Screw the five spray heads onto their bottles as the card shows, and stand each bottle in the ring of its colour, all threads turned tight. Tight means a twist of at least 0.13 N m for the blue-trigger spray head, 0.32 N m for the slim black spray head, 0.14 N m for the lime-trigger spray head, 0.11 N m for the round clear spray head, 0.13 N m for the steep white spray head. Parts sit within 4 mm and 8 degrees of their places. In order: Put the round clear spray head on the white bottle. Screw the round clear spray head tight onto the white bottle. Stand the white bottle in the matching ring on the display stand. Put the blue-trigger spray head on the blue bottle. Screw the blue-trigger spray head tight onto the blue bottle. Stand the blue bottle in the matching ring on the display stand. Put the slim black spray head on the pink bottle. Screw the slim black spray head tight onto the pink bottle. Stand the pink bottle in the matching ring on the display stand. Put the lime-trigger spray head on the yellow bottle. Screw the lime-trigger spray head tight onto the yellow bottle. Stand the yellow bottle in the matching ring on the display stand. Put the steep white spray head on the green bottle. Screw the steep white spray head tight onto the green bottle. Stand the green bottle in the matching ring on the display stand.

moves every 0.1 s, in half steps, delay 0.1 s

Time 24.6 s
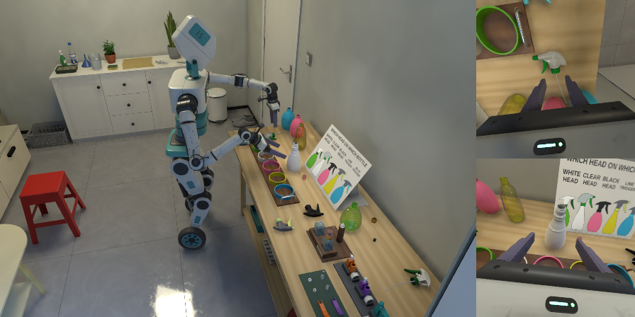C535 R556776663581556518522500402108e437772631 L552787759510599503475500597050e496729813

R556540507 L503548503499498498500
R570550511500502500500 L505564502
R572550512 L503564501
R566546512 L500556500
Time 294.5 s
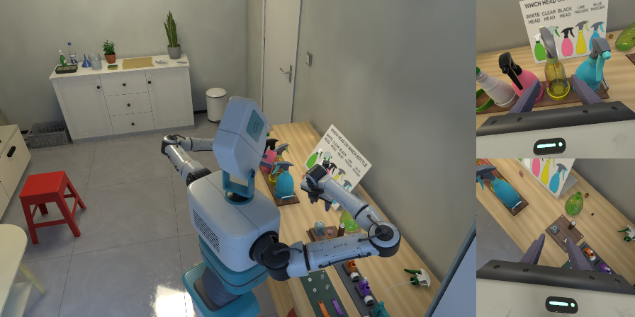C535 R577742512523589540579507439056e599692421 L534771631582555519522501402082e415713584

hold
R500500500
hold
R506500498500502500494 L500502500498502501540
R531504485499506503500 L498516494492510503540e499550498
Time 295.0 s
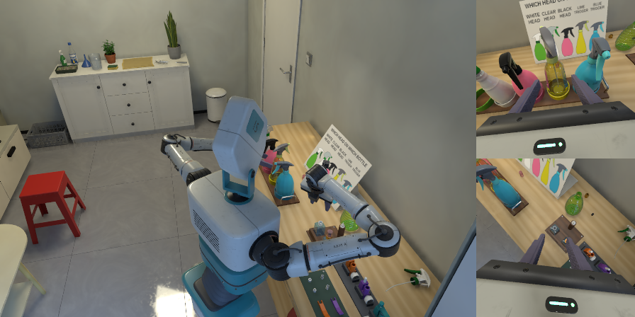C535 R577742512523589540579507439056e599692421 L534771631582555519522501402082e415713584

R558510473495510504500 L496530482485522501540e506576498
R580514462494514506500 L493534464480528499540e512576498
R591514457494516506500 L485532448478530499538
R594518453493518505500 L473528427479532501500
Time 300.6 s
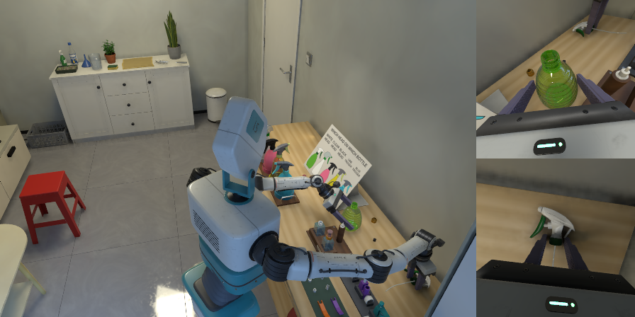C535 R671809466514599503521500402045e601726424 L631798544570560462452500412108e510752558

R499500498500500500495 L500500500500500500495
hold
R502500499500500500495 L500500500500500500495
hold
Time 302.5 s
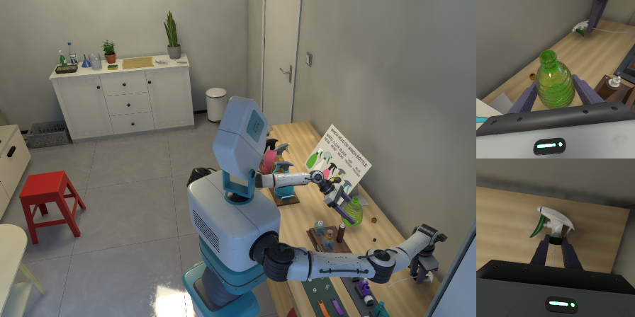C535 R671800466514599504521501402031e601723421 L631789544570560462452500412085e509750561

R458410526522488501500 L483398493500492500500e483482534
R445412535529484502500 L476396492500494500500
R437412538530484502500e487474424 L464398496e492484520
R434412541530484502500 L449408499e471478538
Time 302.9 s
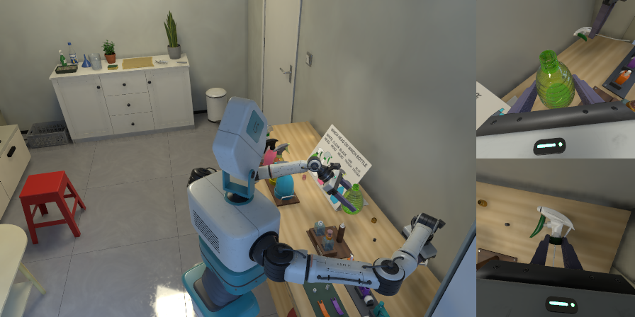C535 R661780472513597521530516406031e601715406 L626767542572560466456501410085e506746568

R434412541533482503500 L424436508497508499500
R433414539533482503500 L404468518498518501500
R434412541532482501500 L395498521498526501500
R434412541530482502500 L392518520498526501500
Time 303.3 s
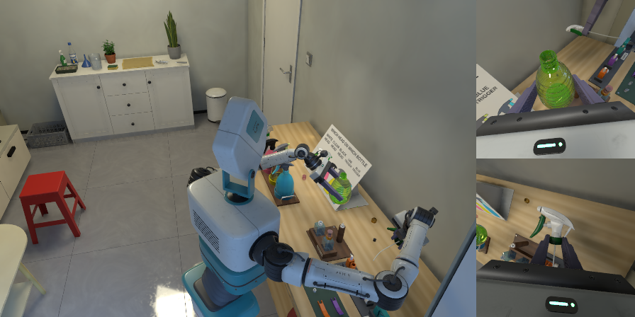C535 R647761481508589544541538417031e597712392 L609755545569560460450501414085e495743578

R434414541530482502500 L393534515498522501500
R432416542532482499500e484490468 L395542508500516500500
R432422546533480497500 L399550498
R432428548533478497500 L405556490498500501500
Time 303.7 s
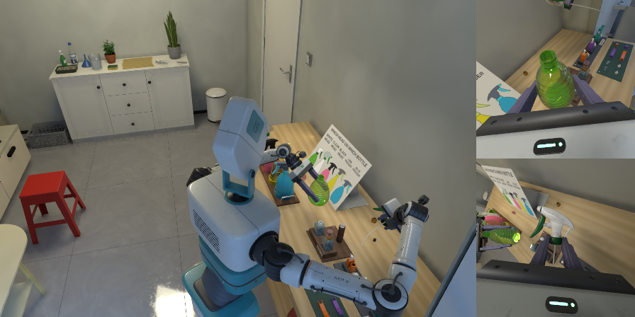C535 R632742490502576564551554434031e594711385 L586762547564560451439501421085e476749584

R434438552530478495500 L409562484499494503500
R434446554529478492500 L413564478499490503500
R435452555528478490500 L415564476500490500500
R435458555528476490500 L415562476500490500500
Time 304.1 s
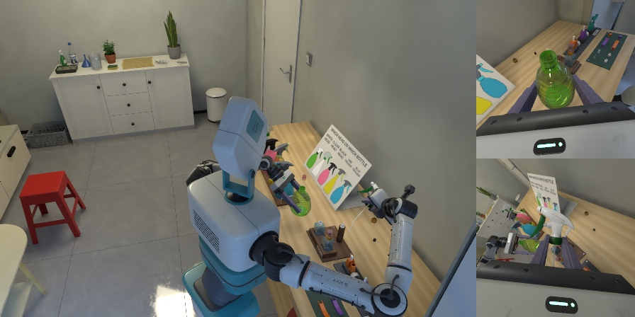C535 R617729501493560579564564457031e592711382 L566775543566560455443500417085e453753585

R436464557528476488500 L424562479498490501500
R438470559527478486500 L438564482498492501500
R441474560527478486500 L462562488500496500500
R441478560527478486500 L485556495
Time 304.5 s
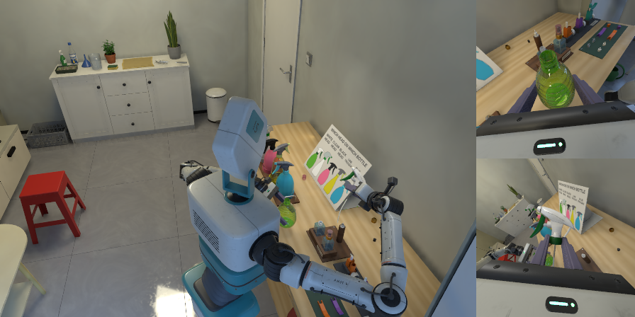C535 R603721514484544588576563482031e594714385 L551789539569560459449500414085e432750583

R440486558526478484500 L498546501501500502500
R437488555526480484500e512522532 L501534502
R432492552528482483500e510522533 L500520500
R429496549527482482500
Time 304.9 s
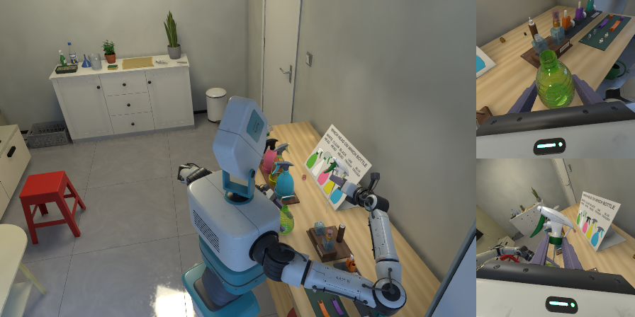C535 R589718526474529592584555507031e597719392 L550798539569560460449500414085e430752581

R426502544529484481500
R426506542530486483500
R424512536530488483500
R420518531532490482500
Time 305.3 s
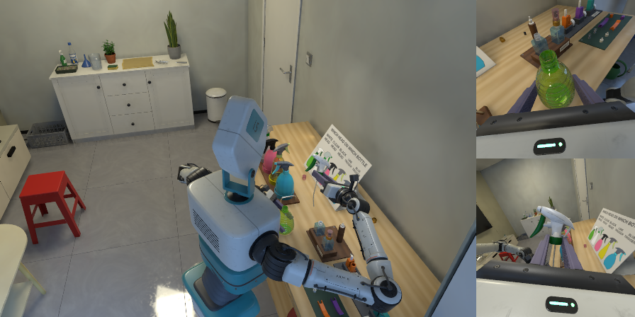C535 R573719536466513593588539527031e598727399 L550798539569560460449500414085e430752580

R416524526532494482500
R415530522532496482500
R412536517532496482500
R412538510532498484500
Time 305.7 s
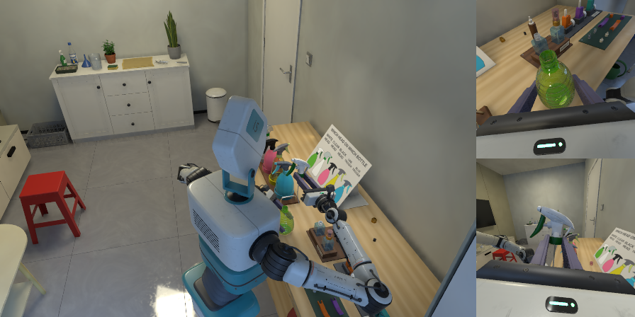C535 R555724541462495592591518538031e596739406 L550798539569560460449500414085e430752580

R426534508528500488500
R446524505520500491500e456580518
R472514504511500494500e474544510
Re491516503
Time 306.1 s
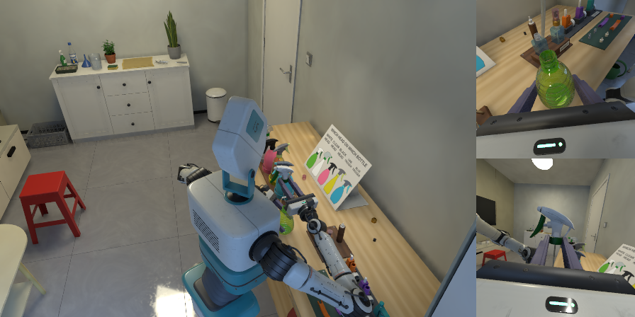C535 R541731543461481590592503540031e587759411 L550798539569560460449500414085e430753581

hold
R500500500
hold
hold
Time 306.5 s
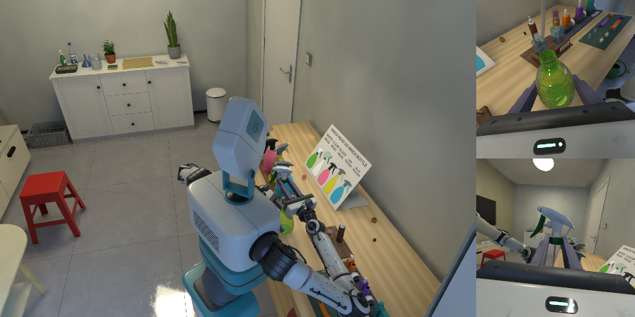C535 R540731543461481590592502540031e586761411 L550798539569560460449500414085e430753581

R499514498500498500500
R499528498
R502532499
R504530501
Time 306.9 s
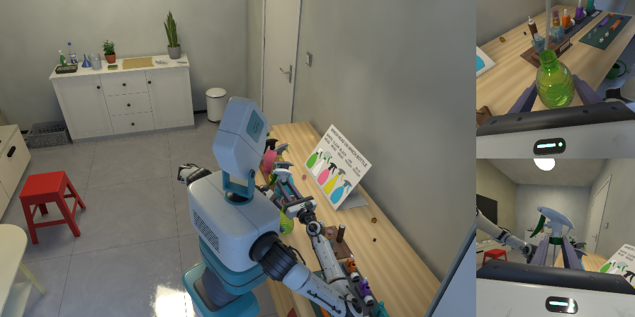C535 R540735542460481590591502541031e581766411 L550798539569560460449500414085e430753581

R509534501
R510538503
R513546506
R513552506
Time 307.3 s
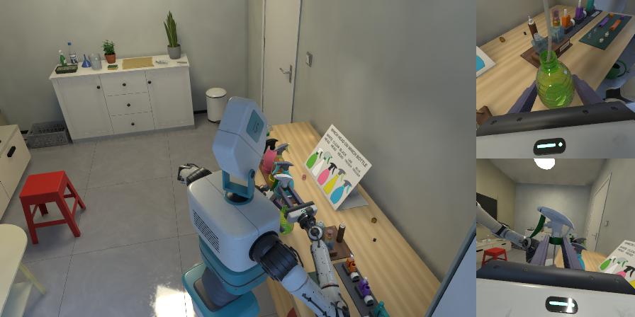C535 R542743543460481590591502541031e573774410 L550798539569560460449500414085e430753581

R510556503
R507558502
R505556502
R503554503
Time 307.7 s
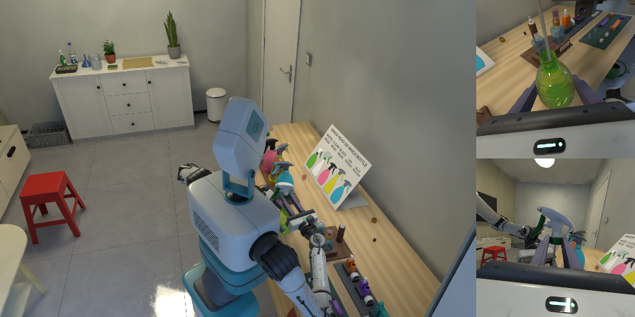C535 R544755544460481590591502541031e562781410 L550798539569560460449500414085e430753581

R503548501
R500540500
R500524500
hold
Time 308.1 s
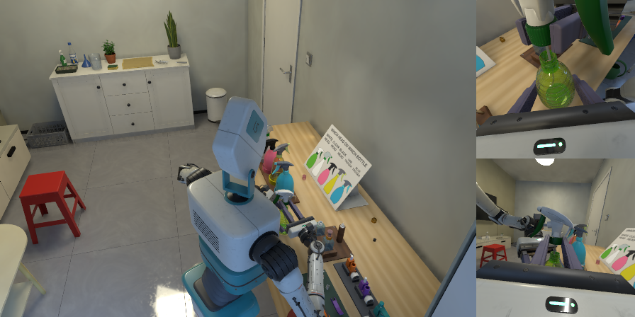C535 R544765544460481590591502541031e555785410 L550798539569560460449500414085e430753581

hold
hold
hold
R503514503
R504528505
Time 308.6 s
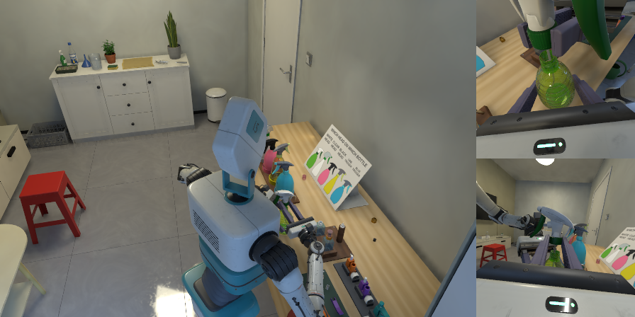C535 R544765544460481590591502541031e555785410 L550798539569560460449500414085e430753581

R503526503
R503518501
R500514500
R500514500
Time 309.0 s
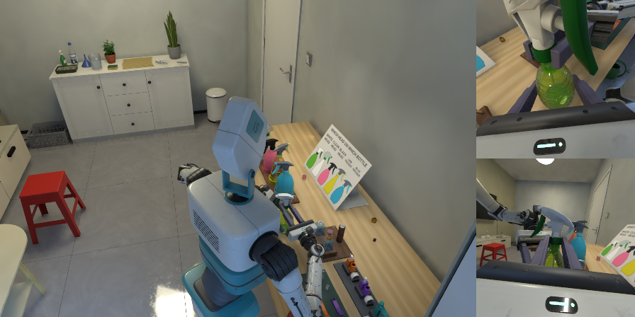C535 R545770544460481590591502541031e552786411 L550798539569560460449500414085e430753581

hold
hold
hold
R500502500499500498510
R500502500499500498507
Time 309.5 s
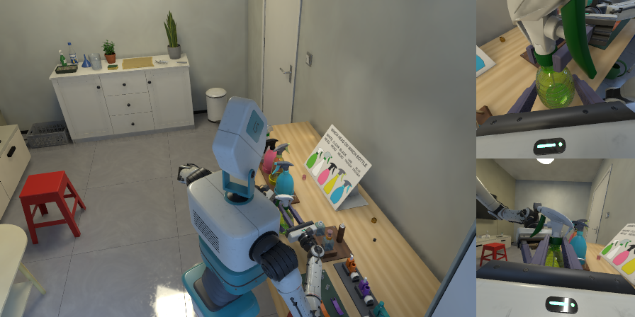C535 R545772544460481590591502541031e552786411 L550798539569560460449500414085e430753581

hold
R501500502500500500500
R507502485
R518504455
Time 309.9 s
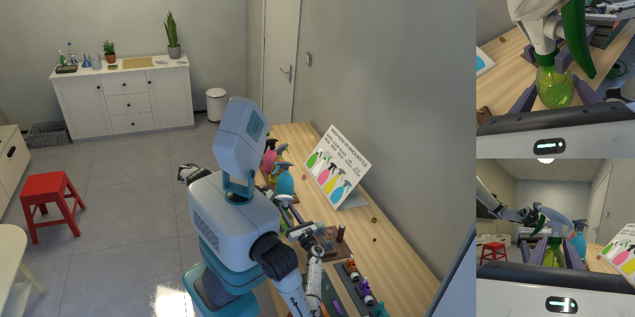C535 R545772544460481590591502541038e552786411 L550798539569560460449501414085e430753581

R509490437498494494532
R486458439495484487500
R465432449491478480500
R450420456487474477500
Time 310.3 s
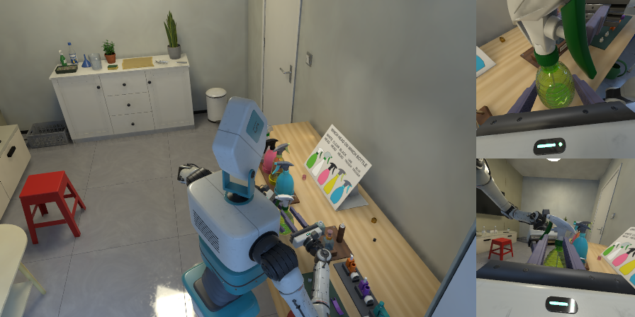C535 R544766532452487587588497548038e556783401 L550798539569560460449500414085e430753581

R445416460487472477500
R446416462490472478500
R448416461490474478500
R447416460488474479500
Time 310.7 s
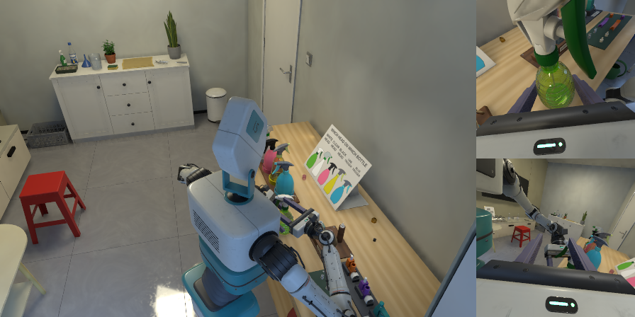C535 R533748523436504576575487564070e576768399 L550798539569560460449500414085e430753581

R450422463487474477500
R457430469489474476500
R463440475489474474500
R472454482489476474500
